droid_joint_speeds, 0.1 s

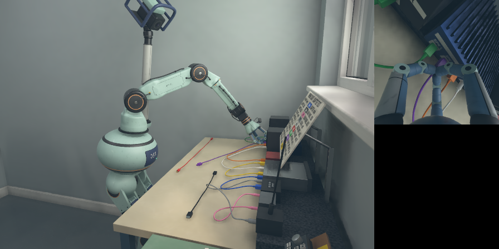R joints -34 57 75 105 -28 -14, 637 338 45, 64 -4 -77, 27 -92 28, 1, tips 0 -10 133, 5 3 130, -8 5 133. Torso joints 286. Base. Camera 692 -1206 487, -32 92 -21, 95 32 -3

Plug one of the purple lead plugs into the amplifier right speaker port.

[0.02, 0.07, -0.16, 0.17, -0.01, -0.21, 1.00, 0.000, 0.000, 0.000, 0.000, 0.000, 0.000, 0.000, 0.000, 0.000, 0.000, 0.000, 0.000, 0.00]
